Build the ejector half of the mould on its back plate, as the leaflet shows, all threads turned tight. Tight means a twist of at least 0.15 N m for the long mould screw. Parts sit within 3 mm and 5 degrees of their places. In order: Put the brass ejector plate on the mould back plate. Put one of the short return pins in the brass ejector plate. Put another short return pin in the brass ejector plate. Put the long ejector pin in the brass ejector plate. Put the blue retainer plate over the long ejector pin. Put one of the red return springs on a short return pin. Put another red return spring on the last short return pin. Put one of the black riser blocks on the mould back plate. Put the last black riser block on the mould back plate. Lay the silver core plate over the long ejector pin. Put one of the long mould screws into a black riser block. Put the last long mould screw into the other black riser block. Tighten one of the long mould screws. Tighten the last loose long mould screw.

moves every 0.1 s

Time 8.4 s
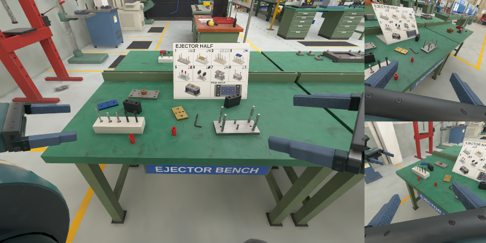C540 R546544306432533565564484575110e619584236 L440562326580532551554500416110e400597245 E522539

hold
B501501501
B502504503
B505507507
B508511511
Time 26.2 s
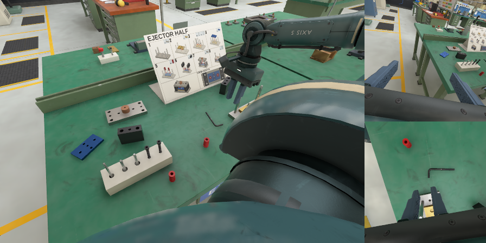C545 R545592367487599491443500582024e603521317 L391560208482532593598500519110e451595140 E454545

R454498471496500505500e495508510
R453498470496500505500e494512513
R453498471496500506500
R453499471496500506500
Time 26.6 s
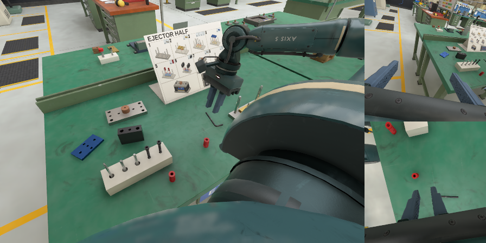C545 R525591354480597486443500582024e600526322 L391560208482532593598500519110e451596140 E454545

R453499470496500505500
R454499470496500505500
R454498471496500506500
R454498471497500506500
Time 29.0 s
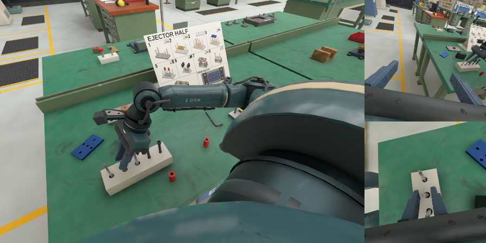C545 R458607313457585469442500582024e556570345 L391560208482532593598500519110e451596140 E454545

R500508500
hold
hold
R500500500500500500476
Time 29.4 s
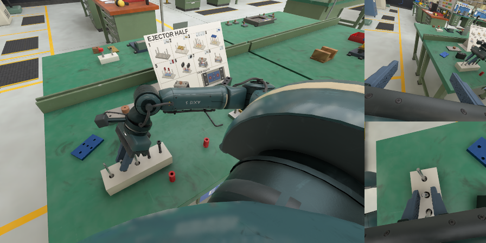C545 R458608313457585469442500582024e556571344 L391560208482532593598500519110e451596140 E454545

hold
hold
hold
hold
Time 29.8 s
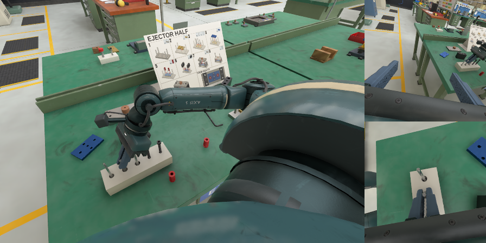C545 R458608313457585469442500582006e556571344 L391560208482532593598500519110e451596140 E454545

hold
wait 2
Re500495502
Re500488505
Re501484507
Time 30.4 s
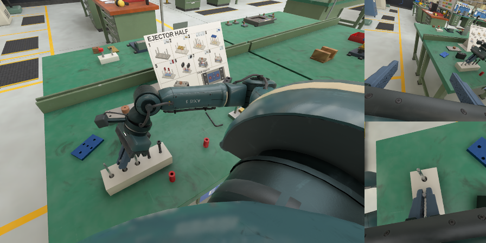C545 R458608313457585470442500582006e556569345 L391560208482532593598500519110e451596140 E454545

Re500484506
hold
hold
hold
hold
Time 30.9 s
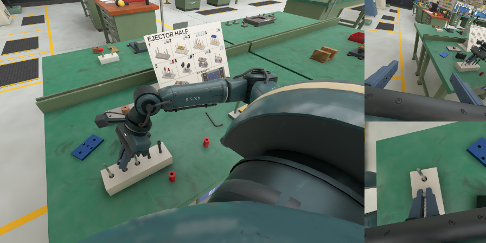C545 R458608313457585469442500582006e556565347 L391560208482532593598500519110e451596140 E454545

R500489500
R500477500499501500500
R501467501e500485505
R504461504500502500500
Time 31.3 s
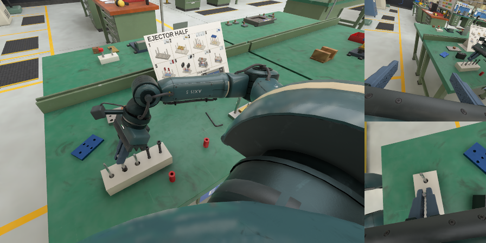C545 R458600313456585469443501582006e556561348 L391560208482532593598500519110e451596140 E454545

R512459511500507500500
R521461519500512500500
R527472525500516500500
R530485528500518500500
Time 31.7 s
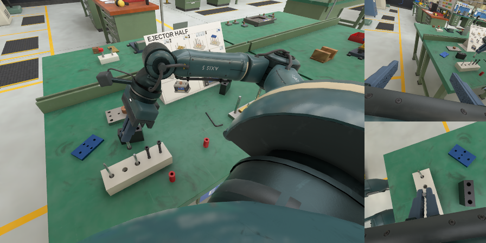C545 R466584321452585477457500590006e566552347 L391560208482532593598500519110e451596141 E454545

R531494529500519500500
R532498530500519500500
R532500530500519500500
R533500530500519499500
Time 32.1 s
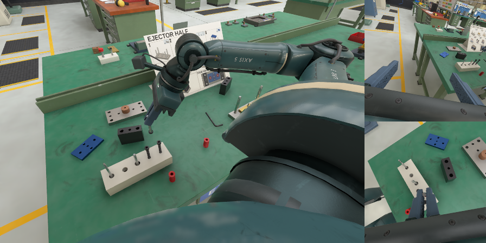C545 R480583334447584492485500599006e585543338 L391560208482532593598500519110e451596140 E454545

R533500529500519499500
R533500529500519500500
R534500529500518500500
R534500528500518500500e523482472
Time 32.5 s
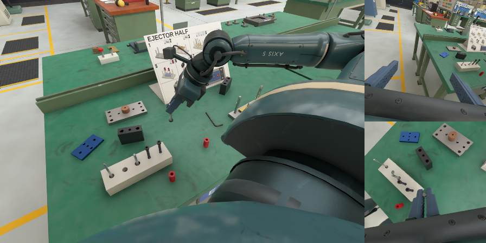C545 R495583347447585506513501599006e598533326 L391560208482532593598500519110e451596140 E454545

R535500527500519500500
R535500527500519499500
R536500526500519499500
R537500525501519500500
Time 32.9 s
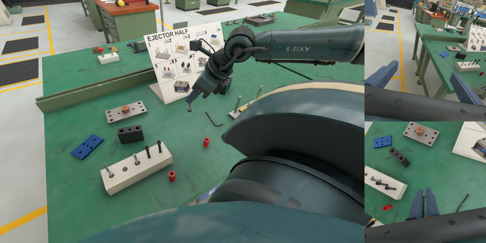C545 R510582358452585520540501592006e605526315 L391560208482532593598500519110e451595140 E454545

R538500524501519500500
R538500523500519500500
R538500523500519500500e507493481
R539500522500519499500
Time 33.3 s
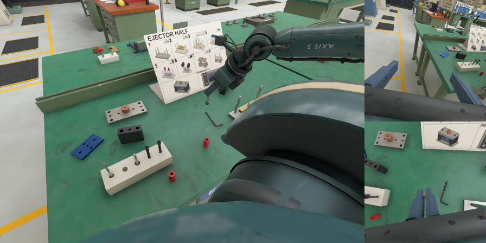C545 R527583368459585534564501577006e609520305 L391560208482532593598500519110e451595140 E454545

R540499521500519499500
R540500520500519500500
R541500519500519500500
R542500518500519500500
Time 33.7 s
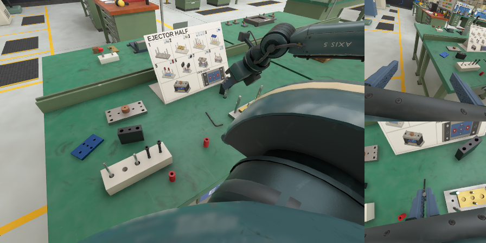C545 R544582377470585544583501555006e610517299 L391560208482532593598500519110e451595140 E454545

R542500518500519499500
R542500517500519499500e501497493
R542500517501519500500
R542500517501519500500
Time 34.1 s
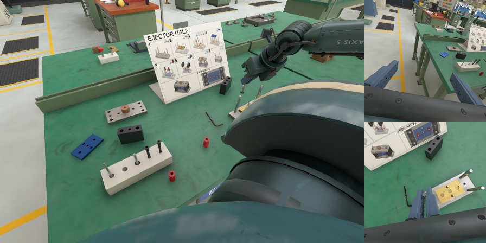C545 R563582385484585550596500530006e611515295 L391560208482532593598500519110e451595140 E454545

R542504517500518499500
R542511516500518499500
R538525515500517500500
R531536512500514500500
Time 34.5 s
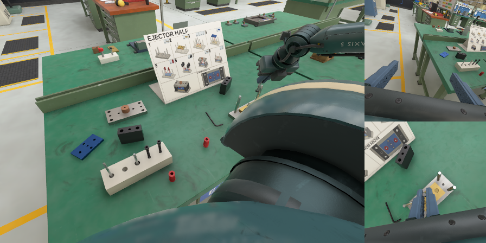C545 R580588392498585553600500503006e610514297 L391560208482532593598500519110e451595140 E454545

R519540507500509500500
R509536503e499512514
R502526501500501500500
R500515500
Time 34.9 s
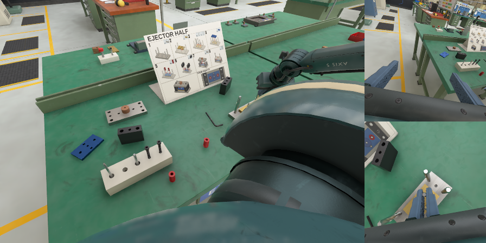C545 R586603394502585553600500495006e609519303 L391560208482532593598500519110e451596140 E454545

R500507499
hold
hold
hold
R499502501500500499500
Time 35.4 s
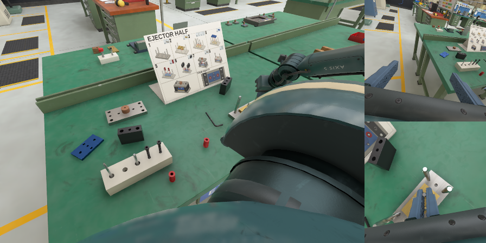C545 R586605394503585552600500495006e609519304 L391560208482532593598500519110e451596140 E454545

R499506501500501499500
R500508501
R501506501
R500505500
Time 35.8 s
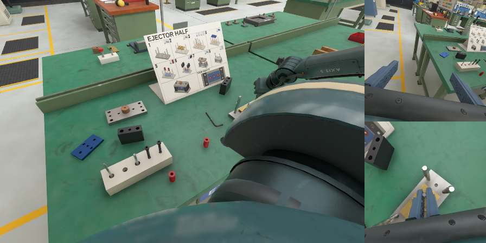C545 R586608394504585552600499494006e609520306 L391560208482532593598500519110e451596140 E454545

R500505500
R500503500
hold
hold
R500501500500500500512
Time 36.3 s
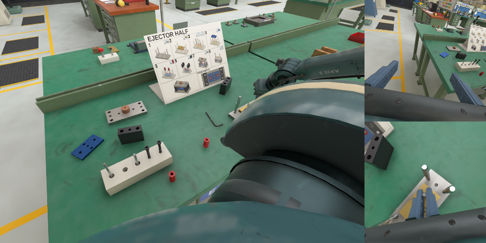C545 R586609394504585553600499494006e609521306 L391560208482532593598500519110e451596141 E454545

hold
R500501500
hold
R500493500
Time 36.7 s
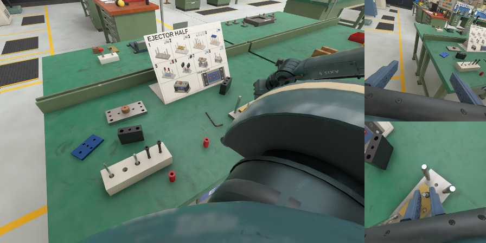C545 R586609394504585553600499494018e609521306 L391560208482532593598500519110e451596140 E454545

R500481500
R497468498500498499500
R491459497500496500500
R480464493500491500500
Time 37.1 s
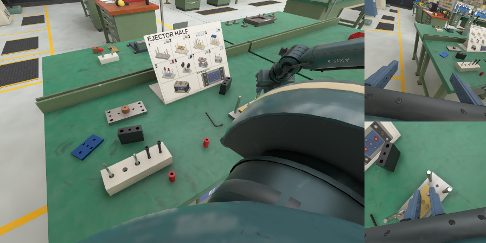C545 R584597393503585553600499496018e609517301 L391560208482532593598500519110e451596140 E454545

R469479489500486500500e503497489
R462492486500483500506
R460498485500482500500
R460500484499482500500
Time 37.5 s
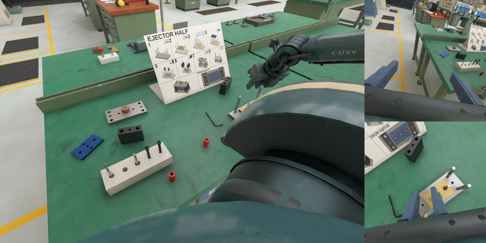C545 R569591388491585552598499520024e610515298 L391560208482532593598500519110e451596140 E454545

R460500484499482500500
R460500485500482501500
R460499484500482501500
R460499483500482500500
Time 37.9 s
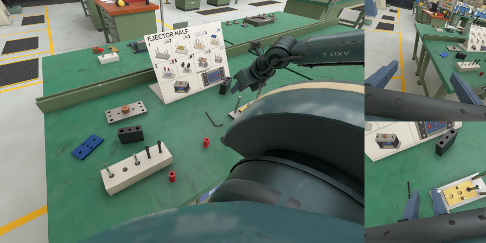C545 R552590381477585547589499545024e610516300 L391560208482532593598500519110e451596140 E454545

R461499482500482500500e499508508
R461499482500481501500
R463499481499481501500
R463499480499482500500
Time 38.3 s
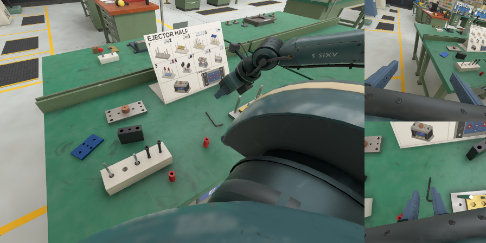C545 R535590373464585539573499568024e609519304 L391560208482532593598500519110e451595140 E454545

R463499480500482500500
R464499479500482500500
R465500478500482500500
R465499477500482501500
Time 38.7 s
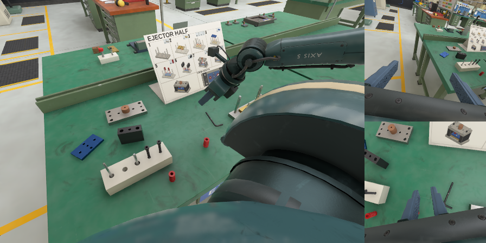C545 R519589364456585528552499585024e607522311 L391560208482532593598500519110e451595140 E454545

R465499476499482501500
R466499475499482500500
R466500475500482500500
R467500474500482500500
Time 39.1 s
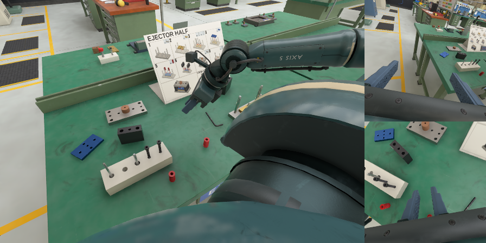C545 R504589353449585515527500596024e602528320 L391560208482532593598500519110e451595140 E454545

R468499474500482500500
R468498473500482500500
R469499472500482501500
R470499472499482501500
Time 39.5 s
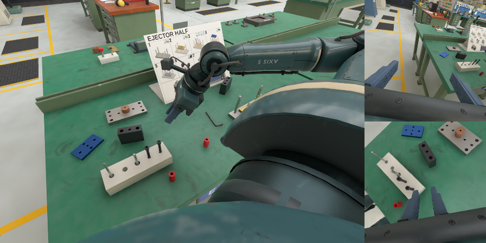C545 R490588341447585501500500600024e594536330 L391560208482532593598500519110e451595140 E454545

R470499472499482500500
R470499472500482500500
R470499472500482500500e464519523
R470501471500482500500e462519521
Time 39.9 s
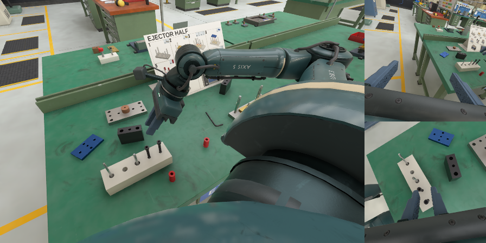C545 R477588329449585486473500596024e581546341 L391560208482532593598500519110e451595140 E454545

R470503472500482501500e460520518
R476512476499485500500
R485521485500491500500
R493524493500496500500
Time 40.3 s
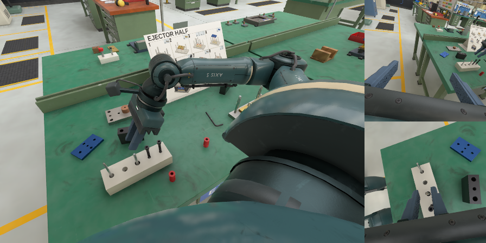C545 R467593319453585475453500588024e567554346 L391560208482532593598500519110e451595140 E454545

R498518498
R500510500
hold
hold
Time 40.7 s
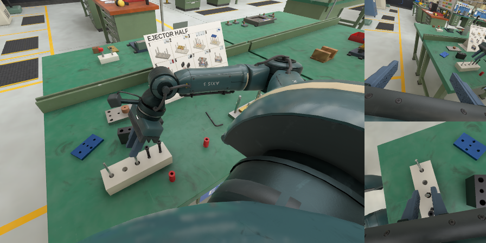C545 R466598318454585475452500588024e567556346 L391560208482532593598500519110e451595140 E454545

hold
R500507500500499500500
R500514500501499500500
R500517500
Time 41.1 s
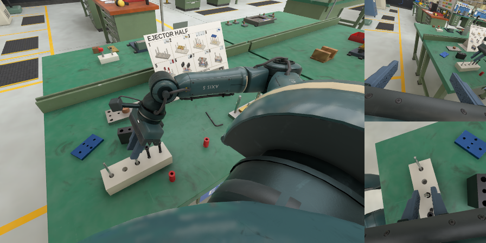C545 R466602318454585475452500588024e567557346 L391560208482532593598500519110e451595140 E454545

R500515500
R500513500
R500510500
R500507500
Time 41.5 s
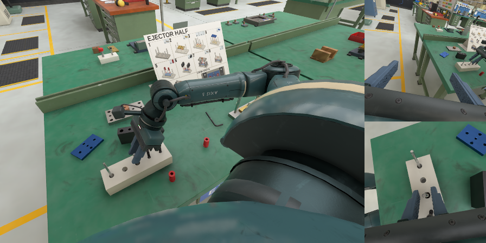C545 R466607318454585475452500588024e567559345 L391560208482532593598500519110e451595140 E454545

R500505500
hold
hold
R500500500500500500476
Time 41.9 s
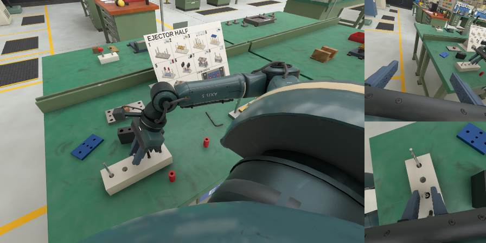C545 R466608318454585475452500588024e567559345 L391560208482532593598500519110e451595140 E454545

hold
hold
hold
hold
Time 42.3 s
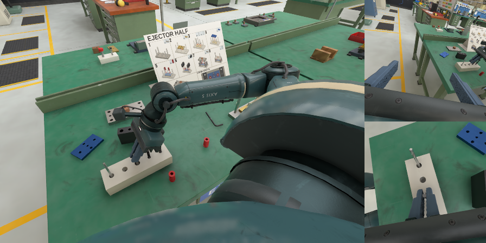C545 R466608318454585475452500588006e567559345 L391560208482532593598500519110e451595140 E454545

hold
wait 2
R500489500
R501477500
R502467502500501500500
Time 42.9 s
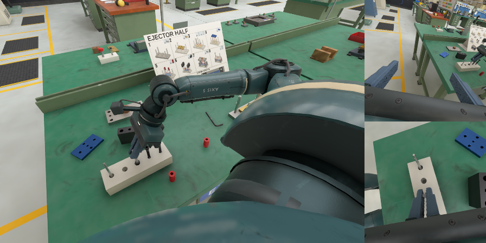C545 R467601318454585475452500588006e567558345 L391560208482532593598500519110e451595140 E454545

R504462504500503500500
R511460511500508500500
R518462519500513500500
R524472524500516500500
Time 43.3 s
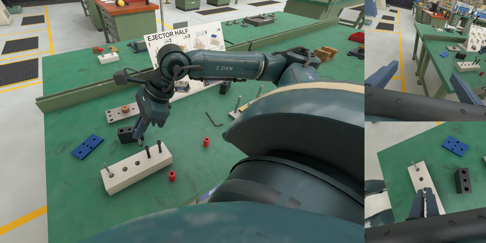C545 R472585325450585482465499594006e572550345 L391560208482532593598500519110e451595140 E454545

R526484526500518500500
R527493527500519500500
R527498527500519500500
R528500527500519500500
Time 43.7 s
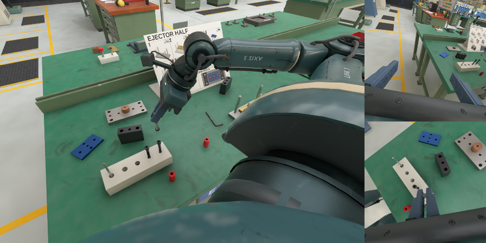C545 R484582336447585497493499600006e587542336 L391560208482532593598500519110e451595140 E454545

R528500527500519500500
R529500526500518500500
R530500525500518500500
R530500525500519500500
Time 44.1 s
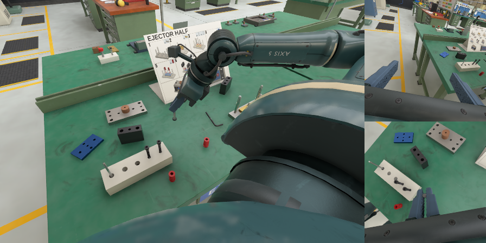C545 R495582346448585509517500599006e598532325 L391560208482532593598500519110e451595140 E454545

R530500524500519499500e518487477
R531500523500519499500
R532500523501519500500
R532500522501519500500
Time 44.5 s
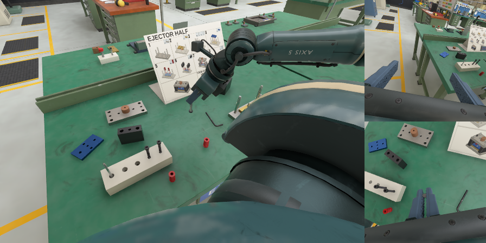C545 R511582358454585526547499588006e605526315 L391560208482532593598500519110e451596140 E454545

R533499521500519500500
R534500521500519500500
R534500520500519500500
R534500518500519499500
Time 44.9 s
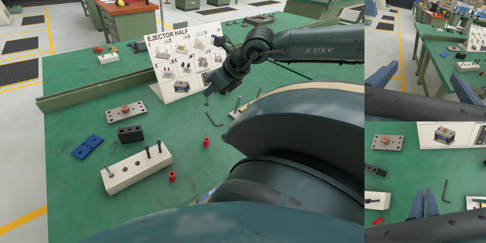C545 R525582366463585537571500571006e608521306 L391560208482532593598500519110e451596140 E454545

R535500518500519499500e505495485
R535500518500519500500
R536500517500519500500
R537500515500519500500
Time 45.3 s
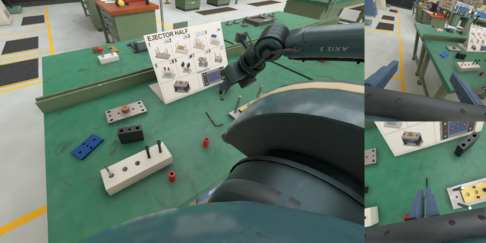C545 R541582374475585546588500548006e610518300 L391560208482532593598500519110e451595140 E454545

R537500514500518500500
R537500514500518500500
R537501514500519499500
R538505514500519499500
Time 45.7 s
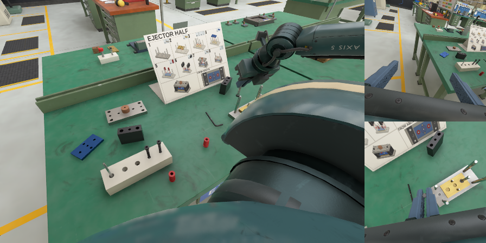C545 R557583380489585551598499522006e611516296 L391560208482532593598500519110e451595140 E454545

R538511514501519500500
R535524512500517500500
R529535510500515500500e500509510
R519539506500510500500
